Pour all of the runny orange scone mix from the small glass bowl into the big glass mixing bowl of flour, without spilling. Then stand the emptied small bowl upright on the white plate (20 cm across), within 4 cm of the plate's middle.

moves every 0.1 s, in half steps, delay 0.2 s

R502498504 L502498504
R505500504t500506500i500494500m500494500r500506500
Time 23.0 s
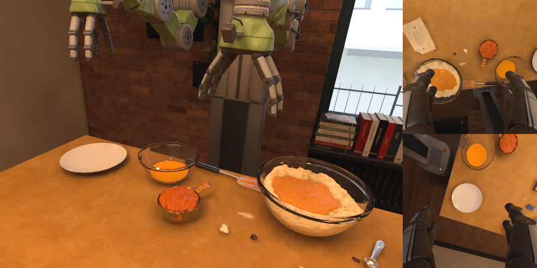C523 R425522431503600497498497400126t518426647i518574647m482574647r482426647e456488498 L517535375497600499416497554126t518574647i518426647m482426647r482574647e547490446

R512506505497500500500t500512500i500489500m500489500r500511500 L503496503
R522516508494500500500t500511500i500489500m500489500r500511500 L502494501
R535528512493500502500t500509499i500490499m500490499r500510499 L502492501497500500500
R548538515492502501500t500506500i500489500m500489500r500511500 L502488501
R558548519489502501500t500505500i500489500m500489500r500511500 L502486501499500502500
R565552520487502502500t500505500i500488500m500488500r500512500 L500484500497500503500
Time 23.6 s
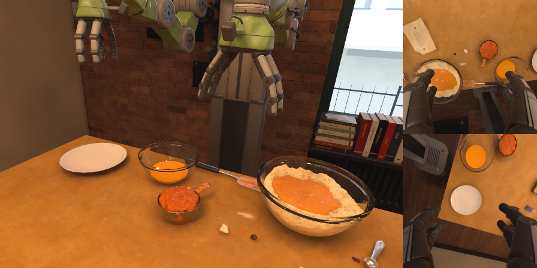C523 R431527432502600493498493400102t518440647i518559647m482559647r482441647e460498502 L517534375497600498416498554126t518574647i518426647m482426647r482574647e547489446

R568556519486502501500t500507500i500489500m500489500r500511500 L500484500496500502500
R569558518487500499500t500508500i500489500m500489500r500511500e539572544 L498482499
R569560518487500499500t500508500i500488500m500488500r500512500 L498480499496500502500
R566558518486502501500t500509500i500489500m500489500r500511500 L498480499496500502500
R565560520486502501500t500509500i500495500m500495500r500505500 L500480497496500502500
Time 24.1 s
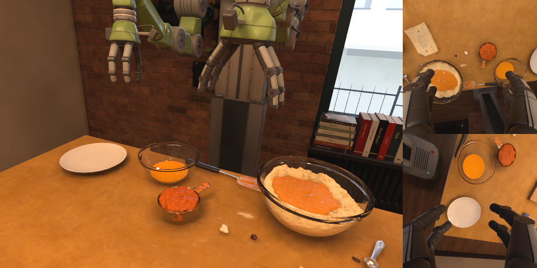C523 R448541437501598480497480402075t518451647i518542647m482542647r482458647e471520515 L516529374495600496416498554126t518574647i518426647m482426647r482574647e547487446

R564562518487502502500t500509500i500497500m500497500r500503500 L500480497496500502500
R561564516489500501500t500502500 L498480499
R558566516487500499500t500509498i500483496m500483496r500517496 L498480499497500500500
R553568515489500501500t500503500i500499500m500499500r500501500 L498482499496500502500
R546564514490500499500t500503500i500498500m500498500r500502500 L500482500496500502500
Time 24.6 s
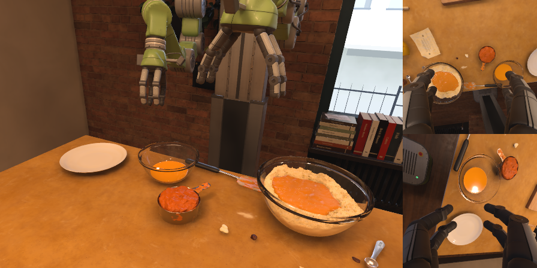C523 R464557440499595469496469405056t518462647i518534647m482534647r482466647e478536525 L516525372494600494416498554126t518574647i518426647m482426647r482574647e547485445

R538558512492502501500t500501501i500507502m500507502r500493502 L500484500
R531550511494502500500 L499486502497500500500
R523538507494500500500 L499490502
R516528506i500502500m500502500r500498500 L499492502
R512516505497500500500 L500494503499500502500
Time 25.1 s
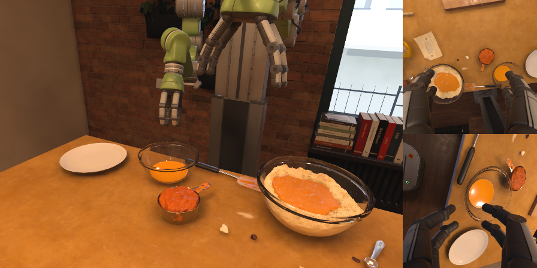C523 R476575443498592461495461408049t518467647i518532647m482532647r482468647e483549538 L515520371493599491416499554126t518574647i518426647m482426647r482574647e547483445

R505508504
hold
L502498504
hold
hold
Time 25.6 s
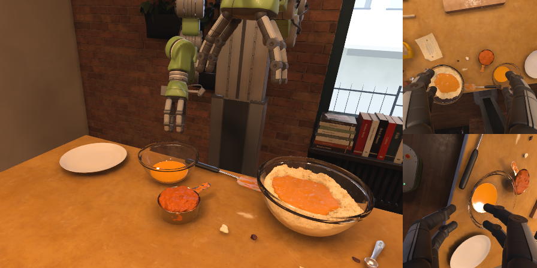C523 R478578443497591459495459409050t518467647i518533647m482533647r482467647e483551540 L515520371493599490416499554126t518574647i518426647m482426647r482574647e547483446

hold
hold
R502498504 L500496506
L502496507
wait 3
R500502500i500499500m500499500r500501500
R498508499t500503500i500497500m500497500r500503500
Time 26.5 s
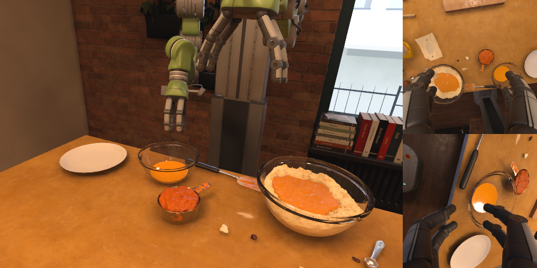C523 R478578443497591459495459409050t518467647i518533647m482533647r482467647e483551540 L516519372493599490416499554126t518574647i518426647m482426647r482574647e547483446

R498518493t500507499i500489498m500489498r500511498
R498526490498500499500t500502500i500497500m500497500r500503500
R499534489t500505499i500493499m500493499r500507499
R499538489t500514496i500481494m500481494r500519494
R499538486t500504500i500498500m500498500r500502500
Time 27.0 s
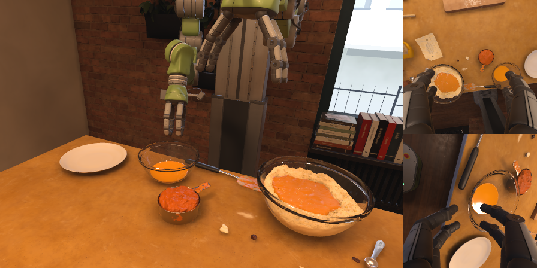C523 R478582442498591459495459409039t518472646i518527646m482527646r482473646e483551540 L516519372493599490416499554126t518574647i518426647m482426647r482574647e547483446

R499536486t500508498i500488497m500488497r500512497
R501530487t500497502i500506503m500506503r500494503
R499526492t500504500i500494499m500494499r500506499
R500516494t500514495i500480492m500480492r500520492
R501508498t500499501i500501501m500501501r500499501
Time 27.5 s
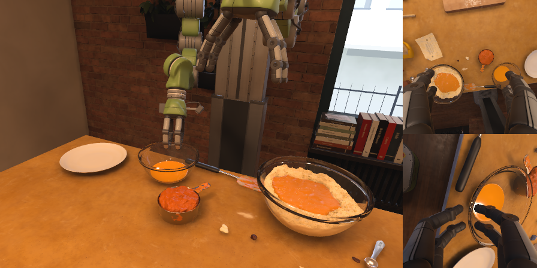C523 R478593437498591459495459409021t518480645i518517645m482517645r482483645e483554538 L516519371493599490416499554126t518574647i518426647m482426647r482574647e547483446

R502504501t500496502i500508503m500507503r500492503
Ri500513505m500512505r500487505
Rt500498501i500506502m500506502r500494502
Rt500501501i500498501m500498501r500501501
Rt500504501i500494500m500494500r500505500
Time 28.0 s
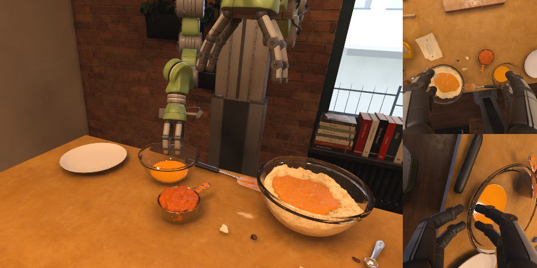C523 R478595436498591459495459409022t518482646i518519647m482519647r482482646e483554538 L516519372493599490416499554126t518574647i518426647m482426647r482574647e547483446

Rt500505500m500493499r500505500
Rt500506500i500494500m500493500r500505500
Rt500506500i500494500m500494500r500505500
Rt500505500i500494500m500494500r500505500
Rt500505500i500494499m500499499r500505500
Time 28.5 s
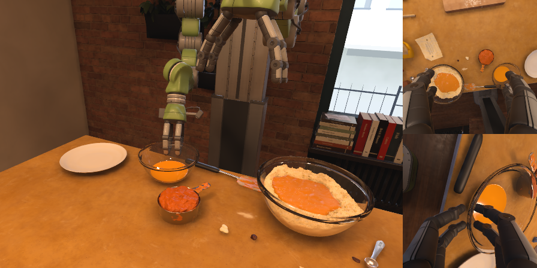C523 R478595436498591459495459409011t518486647i518514647m482513647r482486647e483554538 L516519371493599490416499554126t518574647i518426647m482426647r482574647e547483446

Rt500505500i500499499r500505500
Rt500504500i500499499r500506500
Rt500507497i500487495m500487495r500510496
Rt500519489i500468482m500468483r500526483
Rt500529478i500455465m500454466r500539467
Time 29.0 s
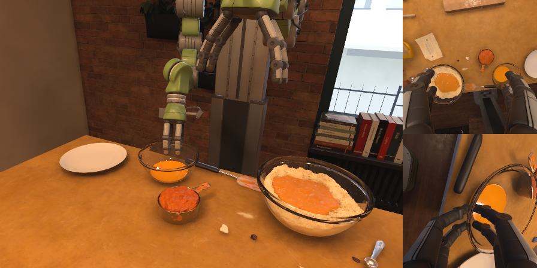C523 R478595436498591459495459409001t518494647i518511647m482512647r482494647e483554538 L516519371493599490416499554126t518574647i518426647m482426647r482574647e547483446

Rt500532476i500453462m500454463r500541464
Ri500454462
R500496503497500500500t500531477m500455464
R500494503492500501500
R499492504482500500500
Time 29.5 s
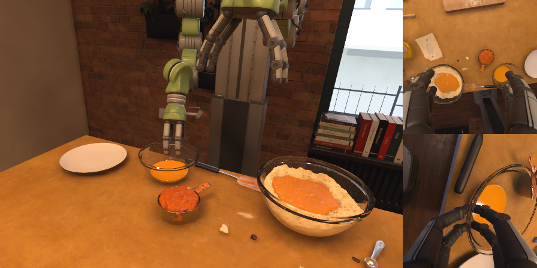C523 R478595436498591459495459409000t519495646i518508646m482508646r482496645e483554538 L516519372493599490416499554126t518574647i518426647m482426647r482574647e547483446

R502484504473500500500
R508466499469498502500
R517446493467496501500
R528426477473492500500t499528479m500453461r500541466
R539410465482488500500
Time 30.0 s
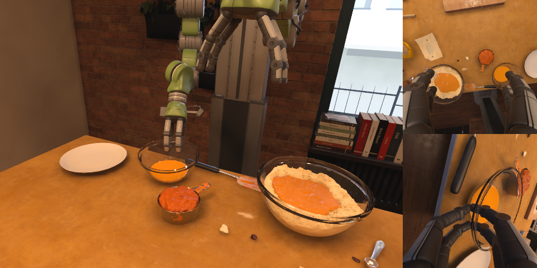C523 R479590436498581442497442419000t519497644i518509647m482510647r482495645e484557548 L515519371493599490416499554126t518574647i518426647m482426647r482574647e547483446

R548410454490482499500
R552418447496478499500t500528480i500452459m500453460 L502500501
R555428442497476500500
R559438438497476500500
R565456434497472500500
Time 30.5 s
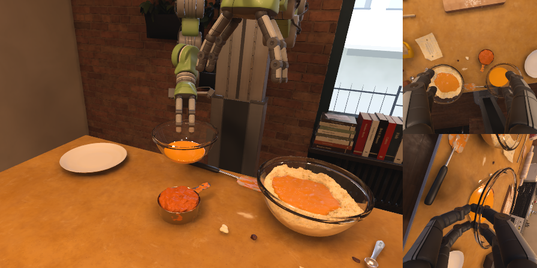C523 R491569423508575435508434425000t519497644i518509647m482510647r482495645e484552533 L516519371493599490416499554126t518574647i518426647m482426647r482574647e547483446

R567472429496470502500
R569484427493470508500
R567488426491470513500
R560492431489472519500t499527481i500453460
R554490435487476524500
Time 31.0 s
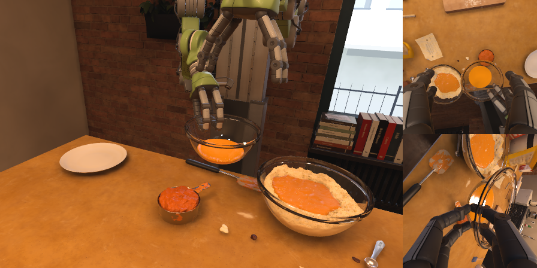C523 R509561403521575438530435431000t519497644i518509647m482509647r482495645e489543511 L516519371493599490416499554126t518574647i518426647m482426647r482574647e547483446

R550490443486478525500i500452459m500453459r500540467
R547490446485480524500
R542490452484482521500
R535490456484484518500
R529492467485486514500
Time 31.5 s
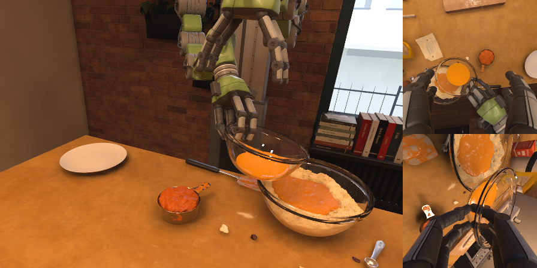C523 R524560385518574436558439446000t519497644i518509647m482510647r482495645e497534497 L516519371493599490416499554126t518574647i518426647m482426647r482574647e547483446

R521492476488490511500
R513492485492492506500
R507494492493496502500
hold
Rt499527482i500452458m500452458
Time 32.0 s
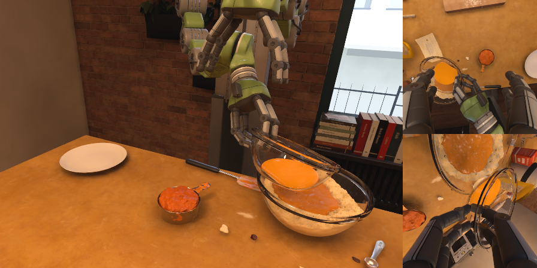C523 R530559376517571432570443458000t519496644i518509647m482510647r482495645e500530493 L516519371493599490416499554126t518574647i518426647m482426647r482574647e547483446

hold
R499496504497500497500
R499496504
hold
R498494506494500500500
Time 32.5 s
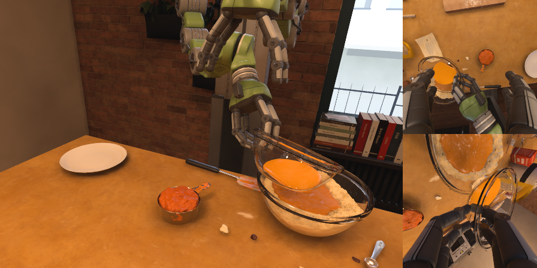C523 R531559376516571431571443458000t519496645i518509647m482510647r482495645e500531493 L516519371493599490416499554126t518574647i518426647m482426647r482574647e547483446

R500492506490500505500
R503492508487500512500
R505490510483500517500
R508490512480500523500
R511490512478500526500
